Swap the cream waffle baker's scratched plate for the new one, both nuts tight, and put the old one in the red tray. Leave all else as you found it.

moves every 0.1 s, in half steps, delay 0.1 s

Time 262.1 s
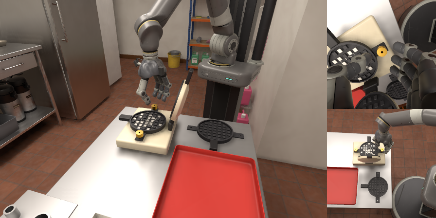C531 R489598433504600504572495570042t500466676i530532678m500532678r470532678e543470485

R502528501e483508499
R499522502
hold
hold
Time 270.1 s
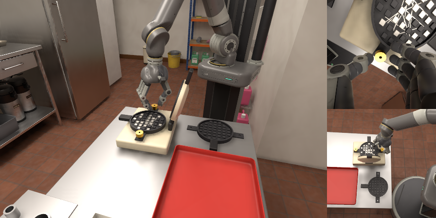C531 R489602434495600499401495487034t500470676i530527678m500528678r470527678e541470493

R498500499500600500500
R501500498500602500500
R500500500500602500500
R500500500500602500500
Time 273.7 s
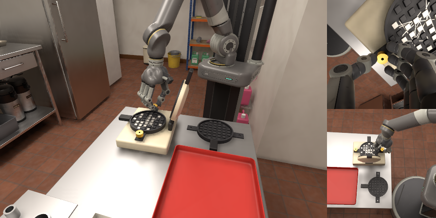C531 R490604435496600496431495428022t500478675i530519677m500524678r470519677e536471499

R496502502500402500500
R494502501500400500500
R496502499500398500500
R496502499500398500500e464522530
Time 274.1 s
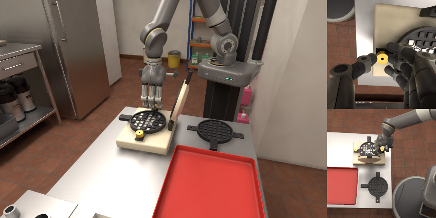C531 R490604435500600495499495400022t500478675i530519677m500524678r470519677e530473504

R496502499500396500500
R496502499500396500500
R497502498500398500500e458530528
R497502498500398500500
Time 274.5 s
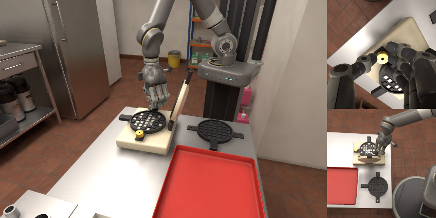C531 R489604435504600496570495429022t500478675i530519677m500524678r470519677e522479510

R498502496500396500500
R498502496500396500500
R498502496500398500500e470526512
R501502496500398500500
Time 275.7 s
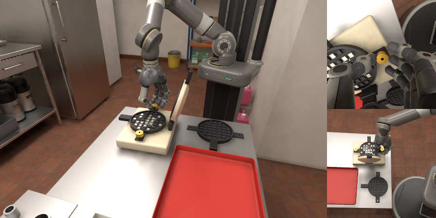C531 R489604434504600504571495571027t500477675i530521677m500527678r470521677e503499522

Rt500496500m500499500
Rt500496501m500499500
R500498500500522500500t500496501
R502492501500562500500t500495501e505494507
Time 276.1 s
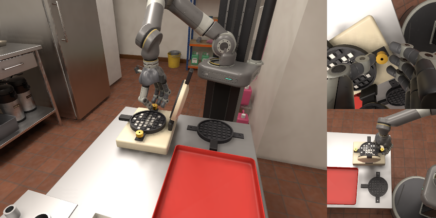C531 R489604434504600503575495566029t500475675i530524677m500528678r470524677e504498522

R502490501500590500500e516480502
R502494501500596500500i500502501r500502501e539448482
R502498501500596500500i500503501e543446478
R500498500500598500500t500499501r500503501
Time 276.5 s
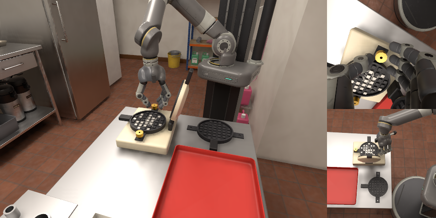C531 R490602434505600500600495500033t500471675i530525677m500528678r470525677e510490519

R499500502500598500500
R499498502500596500500
R500498500499596502500
R502500501500596500500e525478491
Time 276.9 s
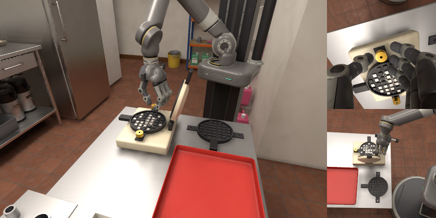C531 R489602434503600497572495431034t500470676i530526678m500528678r470527678e516484517

R502500501500596500500
R500502500500598500500e551458458
R501500498500600500500e560452446
R501496498499600502500i500501500
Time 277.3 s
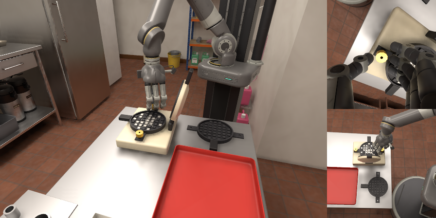C531 R490602434500600495504495400034t500470676i530526678m500528678r470527678e526476509

R499498502499598502500
R499500502498598499500
R501500498500598500500
R502500501500596500500
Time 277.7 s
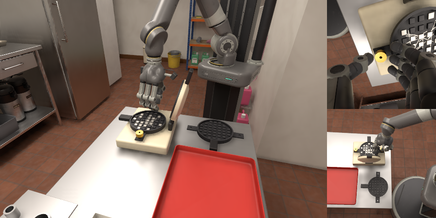C531 R489602434497600496434495425034t500470676i530527678m500528678r470527678e533472502

R500498500500596500500e519492476
R500498500500598500500
R500500500500600500500
R501500498500602500500
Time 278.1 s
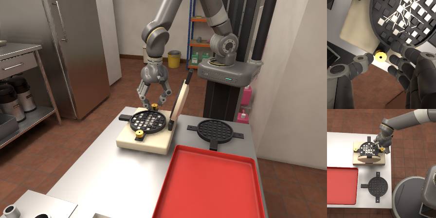C531 R489602434495600500400495502034t500470676i530527678m500528678r470527678e537470496

R501500498500602500500e510500477
R500500500502602501500
R500500500502604501500
R500504497500604500500
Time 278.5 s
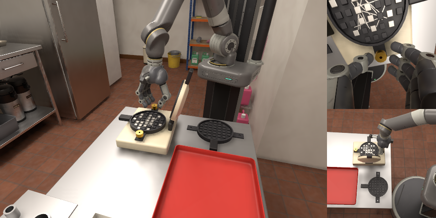C531 R490602434496600504425495566034t500470676i530527678m500528678r470527678e540470491

R500510497500602500500
R500510500500578500500t500505500i500496500m500495500r500496500e498504486
R501504498500536500500t500505500e497502498
R499504502502508501500t500505500i500496500m500495500r500496500
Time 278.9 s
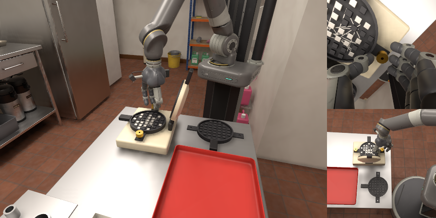C531 R490603433499600504472496596028t500473676i530525678m500525678r470524678e540471488

Rt500504500i500496500m500500499r500496500
Rt500501499i500501500m500499499r500501500
Rt500503499i500500499m500497499r500500499
Rt500505498i500499499m500495499r500499499
Rt500506498r500497499
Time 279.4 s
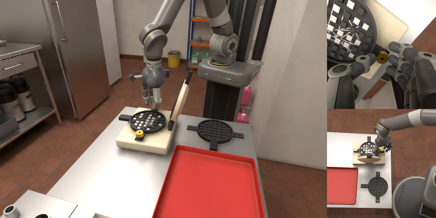C531 R490604434499600505472495596023t500477675i530522677m500524678r470521677e540471488

Ri500498500
hold
Rm500495499
Ri500499500
hold
R500502500500476500500t500505499
R502502501500432500500
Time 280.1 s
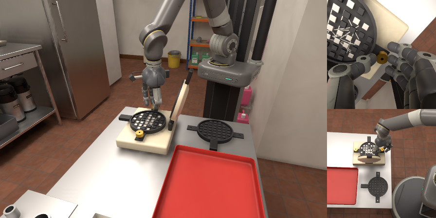C531 R490604434498600505465495593023t500478675i530520677m500524678r470520677e540471488

R502502501500402500500
R503502502500392500500r500499500
R502500504500392500500e488500529
R500500503500396500500m500494499
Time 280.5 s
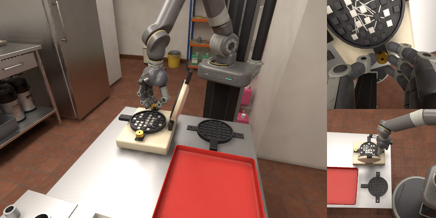C531 R490604434495600502409494541023t500478675i530520677m500524678r470519677e539471492

R500502503498398499500i500499500
R500502503498398499500
R498502503500398500500
R498502503500398500500e475508531
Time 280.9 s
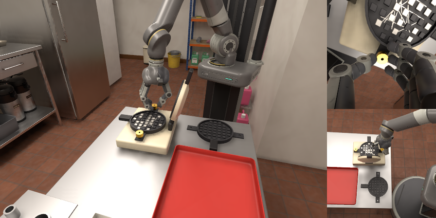C531 R490604434495600498407495464022t500478675i530520677m500524678r470519677e536471498

R498502503500400500500
R498502503500402500500
R496502502500402500500
R496502502501402498500e464520533
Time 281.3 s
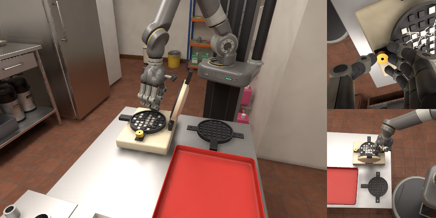C531 R490604435498600495466495406023t500478675i530519677m500524678r470519677e531473505

R497502500501402498500
R496502499500402500500e461526533
R496502499500402500500
R496502499500402500500e459532529
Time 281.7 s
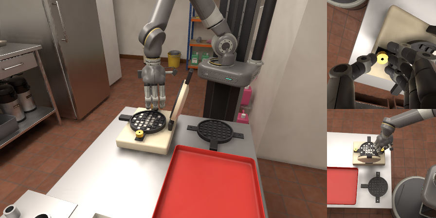C531 R489604435502600495540495408023t500478675i530519677m500524678r470519677e523478512

R497502498500402500500
R497502498500402500500
R498502496500402500500m500492498r500499500
R498502496500402500500
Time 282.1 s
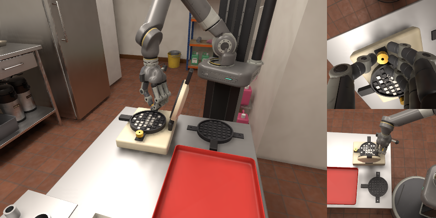C531 R489604435505600498592495460022t500478675i530519677m500524678r470519677e516484516

R498502496500402500500e473526509
R500502497500400500500
R501502496500398500500e471532511
R502502497500396500500e449562529
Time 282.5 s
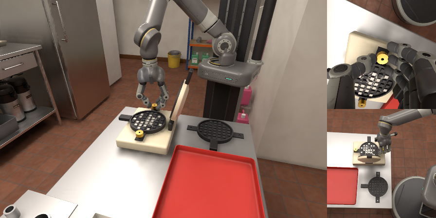C531 R489604434505600501596495527022t500478675i530519677m500524678r470518677e510490518

R504502498500396500500t500504499m500494498e435588541
R501502498500430500500t500502499m500498499e454568530
R501502498500474500500t500500499m500501500r500501500
Rt500498500i500502500m500502500r500502500
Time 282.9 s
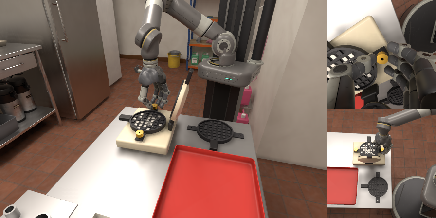C531 R489604434504600503571495571024t500477675i530519677m500525678r470518677e501503524

Rt500497500i500504500m500503500r500504500
Rt500496500i500505500m500504500r500504500
Rm500502500
Rr500502500
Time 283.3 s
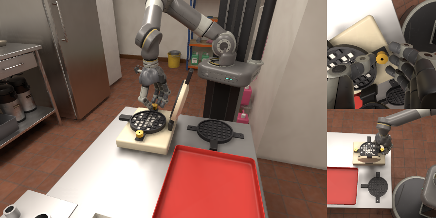C531 R489604434504600503571495571029t500476674i530524677m500528678r470522677e501503524

R500500500500502500500t500496501
R500496500500534500500
R502490501500572500500t500496501e504496508
R502492501500592500500r500502500e518474499
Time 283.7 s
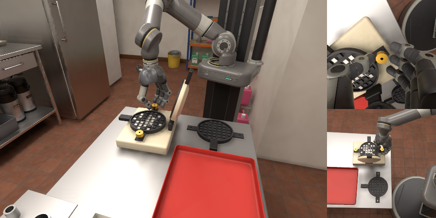C531 R489603434505600502587495549032t500473675i530525677m500528678r470523677e501502525

R502498501500596500500i500502501r500503501e547434476
R502498501500596500500t500499501r500503501e555428469
R500496500500598500500i500502501m500499500
R498498503500598500500
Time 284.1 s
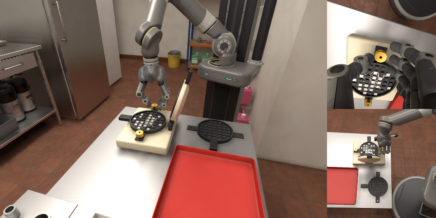C531 R489602434505600498594495466033t500471676i530526678m500528678r470526678e511490520

R499500502500596500500
R503500500500596500500i500501500e521478493
R502500501500596500500
R499500502500596500500r500501500
